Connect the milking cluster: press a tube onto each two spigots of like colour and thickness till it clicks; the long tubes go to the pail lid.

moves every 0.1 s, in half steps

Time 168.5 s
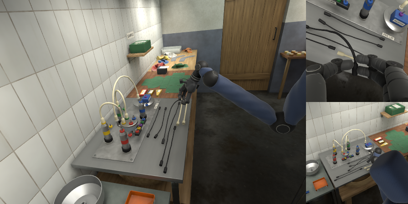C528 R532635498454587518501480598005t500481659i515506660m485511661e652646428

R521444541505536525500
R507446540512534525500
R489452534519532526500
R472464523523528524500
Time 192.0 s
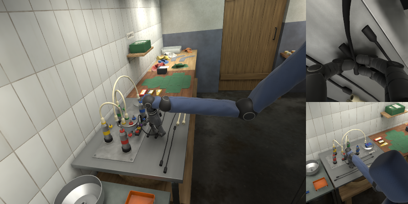C528 R489674466513598515450493586005t500483658i515507660m485515660e609626439

R507474505511502515500t500510495i500492496m500491496
R509464511516502523500t500512493i500490494m500489494
R510462513520502530500i500490495
R512460516523502536500t500511494i500491495m500490495
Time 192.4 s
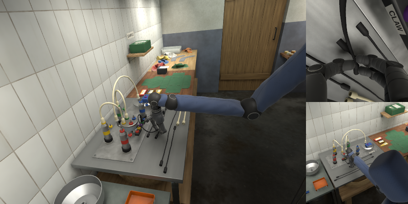C528 R490669469498597525454477585003t500484658i515506659m485514660e619630446

R511460519524502539500
R509458520524500542500t500513493i500490494m500488494
R509458520522500543500t500514491i500489493m500486493
R507458521522500543500t500515491i500488493
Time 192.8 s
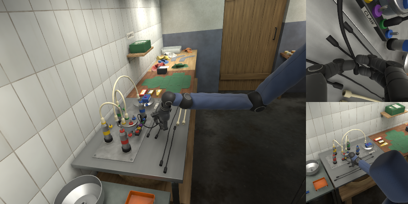C528 R491661473471586541465450580003t500484658i515505659m485514660e636629466

R506458522519498542500
R505458525517496541500t500516491m500485493
R503458526515496542500t500516490i500487492m500485492e539436605
R500456528512494541500t500517490m500484492e532436592
